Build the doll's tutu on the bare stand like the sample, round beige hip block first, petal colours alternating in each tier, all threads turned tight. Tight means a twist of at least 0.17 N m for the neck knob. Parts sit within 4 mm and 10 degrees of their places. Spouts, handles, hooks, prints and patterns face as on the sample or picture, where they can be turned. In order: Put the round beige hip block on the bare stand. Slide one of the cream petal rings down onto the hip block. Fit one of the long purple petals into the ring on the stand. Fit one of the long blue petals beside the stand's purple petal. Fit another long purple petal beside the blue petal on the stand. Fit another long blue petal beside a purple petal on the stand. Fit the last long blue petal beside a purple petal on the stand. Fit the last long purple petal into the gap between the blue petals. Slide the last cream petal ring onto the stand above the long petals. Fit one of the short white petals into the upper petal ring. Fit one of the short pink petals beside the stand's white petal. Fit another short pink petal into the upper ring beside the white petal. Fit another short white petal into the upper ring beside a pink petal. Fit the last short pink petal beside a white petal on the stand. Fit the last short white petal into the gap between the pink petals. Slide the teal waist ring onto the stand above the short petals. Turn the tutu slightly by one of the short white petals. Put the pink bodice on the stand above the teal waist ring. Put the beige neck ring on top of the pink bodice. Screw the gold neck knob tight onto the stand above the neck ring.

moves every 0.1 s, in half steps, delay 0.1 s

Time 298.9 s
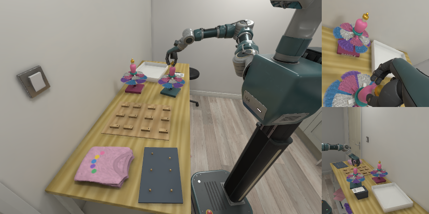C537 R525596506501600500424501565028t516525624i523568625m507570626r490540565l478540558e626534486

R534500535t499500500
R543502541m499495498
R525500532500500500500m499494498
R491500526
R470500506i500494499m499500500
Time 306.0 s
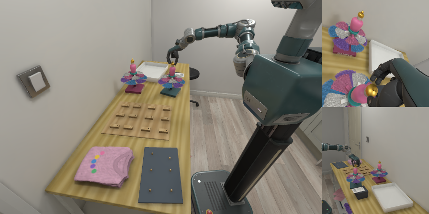C537 R524595511500600500424500565031t512522625i524568625m506568625r490540566l478540559e625535487

R510500462t504505500
R528500488
R530498523t500501500
R537500540t499499500
R540500540m499495499
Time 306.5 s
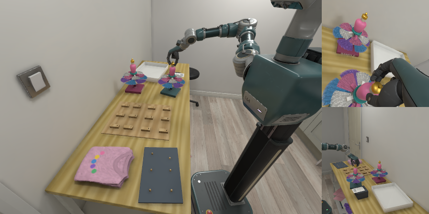C537 R528596511500600500423500564029t516526624i524569626m507572626r490540566l478540559e629533484

R513498532m499495499
R481498525m500498500
R470500499m501500500
R480500475m500501500
R495498469e500506503
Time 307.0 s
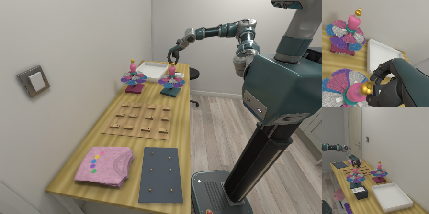C537 R527596514500600500424500565028t512525624i524568625m507568625r490540566l478540559e627533485

R502498474
Rt503501500
Rt501501500
R502500499
hold
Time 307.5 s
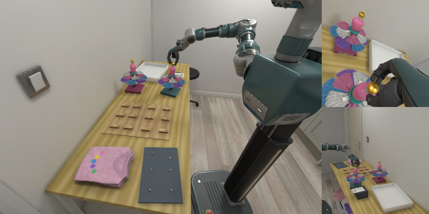C537 R527596511500600500424500565028t515525625i524568625m506568625r490540566l478540559e627534486

hold
R504498495502500499500
R511498495502498499500
R525498507502490499500
R530500523500480500500
R506500530500476500500
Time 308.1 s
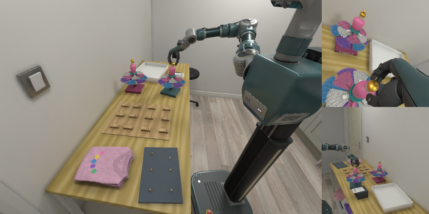C537 R529596512500600500421500561030t515525625i525572626m506569625r490540566l478540559e630533484

R477498526500476500500i498494499
R469500495500474500500i499496499
R481500469501474502500i500499500
R483498458501474502500
R481496459501474502500i500501500
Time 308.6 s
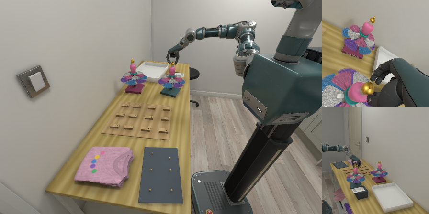C537 R526596513500600500409500542029t512524625i524568625m506569625r490540566l478540559e628537486

R500498461500474500500
R527500469500474500500t503503499
R530500501500476500500t501501499
R517498535500476500500
R512500555500474500500t499500500
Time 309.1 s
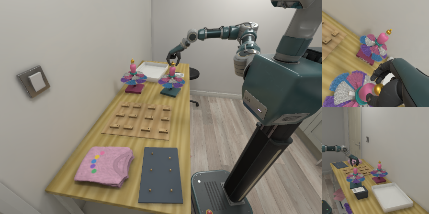C537 R527596507500600501402500521029t516526624i524568625m506571626r490540566l478540559e631538485

R511500558500474500500m499495499
R489500530502476499500
R467500501502476499500i499495500m500499500
R473498475501474502500
R496498463501474502500i500499500m500501500
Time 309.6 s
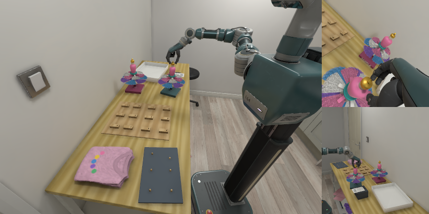C537 R525596515500600500400500496027t515526624i524569625m506568625r490540566l478540559e625546489

R506496457500476500500t501500500
R505498455500476500500
R519498467500474500500t505502500
R539500490500474500500t504503500
R524500517500476500500t501501500
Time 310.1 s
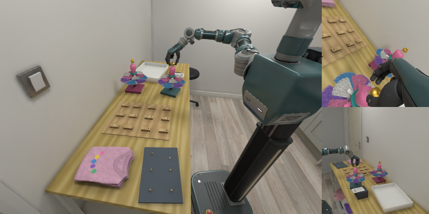C537 R528596507500600501404500473028t515525624i524568625m506569625r490540566l478540559e628548488

R495500538500476500500t499500500
R479502551502474499500m500496499
R479502551502476499500m499495499
R474500518502476499500m500496499
R469498483500476500500m500499500
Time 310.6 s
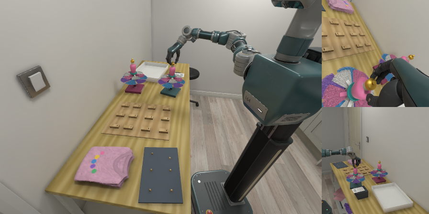C537 R526596516500600500412500452030t515525624i525572626m506568625r490540566l478540559e616552492

R490498465500474500500
R518498466502474499500m500501500
R528498466502474499500
R524498464500476500500t504502500
R531498485500476500500
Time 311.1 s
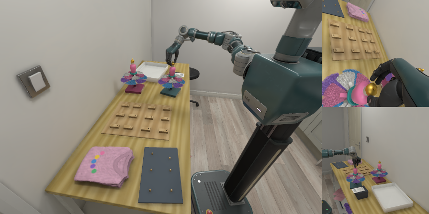C537 R526596510500600501424501435030t512523624i524568625m506568625r490540566l478540559e615552492

R538500512500474500500t503504500
R512500528500474500500t501501500
R478500525500476500500t499500500
R469498512500486500500
R481496501m499494499
